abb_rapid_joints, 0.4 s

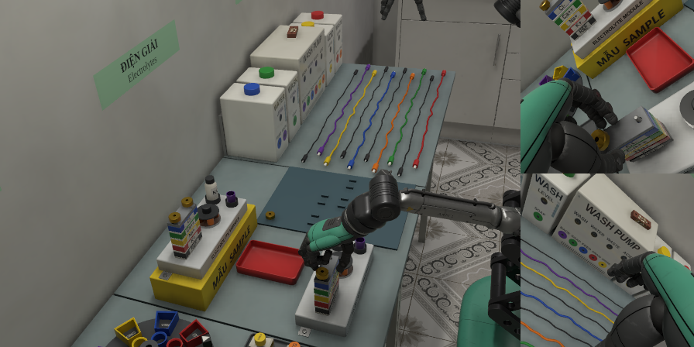R joints 129 62 -75 96 -94 97 -147, 518 -298 339, 0 0 -100, 100 0 0, 96, tips 15 -12 123, 21 106 124, 4 106 125, -13 107 122, -28 104 102. L joints 109 86 -82 68 96 -70 -20, 513 620 151, 0 1 -100, -100 2 0, 31, tips 15 -25 124, 24 -68 125, 7 -73 126, -10 -41 66, -22 -39 59. Torso joints 188. Base. Camera 292 1412 929, 34 -76 -56, -93 -35 -8
T_ROB_R: MoveAbsJ [128.8,62.3,-75.4,96.4,-93.6,96.8,-146.7], vmax, fine, tool0;
T_ROB_R: g_MoveTo 96.0;
T_ROB_R: Set_thumb [15.0,-12.0,123.1];
T_ROB_R: Set_index [21.1,105.6,124.2];
T_ROB_R: Set_middle [4.0,106.3,125.3];
T_ROB_R: Set_ring [-12.5,106.7,121.6];
T_ROB_R: Set_little [-28.1,104.4,102.2];
T_ROB_L: MoveAbsJ [109.0,85.6,-81.5,68.3,96.2,-70.1,-19.6], vmax, fine, tool0;
T_ROB_L: g_MoveTo 30.9;
T_ROB_L: Set_thumb [14.8,-24.6,124.1];
T_ROB_L: Set_index [23.9,-68.5,125.1];
T_ROB_L: Set_middle [6.6,-72.6,125.7];
T_ROB_L: Set_ring [-9.9,-40.6,65.8];
T_ROB_L: Set_little [-21.6,-39.1,59.3];
Set_torso [187.8];
Set_base [0.0,0.0,0.0];

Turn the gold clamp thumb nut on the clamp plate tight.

T_ROB_R: MoveAbsJ [128.9,62.0,-75.4,96.4,-93.7,96.9,-146.4], vmax, fine, tool0;
T_ROB_L: MoveAbsJ [108.4,75.8,-79.8,50.2,97.4,-71.3,-28.5], vmax, fine, tool0;
T_ROB_L: g_MoveTo 30.0;
T_ROB_L: Set_thumb [14.9,-24.4,124.1];
T_ROB_L: Set_index [23.9,-69.5,125.1];
T_ROB_L: Set_middle [6.3,-69.8,124.8];
T_ROB_L: Set_ring [-9.9,-40.2,65.3];
T_ROB_L: Set_little [-21.4,-39.1,59.4];
Set_base [-0.6,-0.2,0.0];
